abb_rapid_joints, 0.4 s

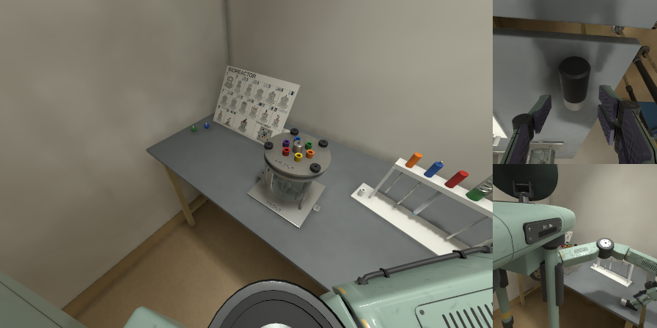R joints 51 105 114 61 62 112 -3, 385 -508 851, 12 55 -82, -97 23 1, 59. Torso joints 619. Base. Head 22 45. Camera 232 30 1352, 66 26 -70, 37 -93 0
MoveAbsJ [51.2,105.1,114.2,60.6,62.4,111.9,-2.7], vmax, fine, tool0;
g_MoveTo 59.0;
Set_torso [618.9];
Set_base [0.0,0.0,0.0];
Set_head [21.7,44.6];

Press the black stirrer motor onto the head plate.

MoveAbsJ [51.1,102.6,115.1,61.3,63.8,109.4,-3.3], vmax, fine, tool0;
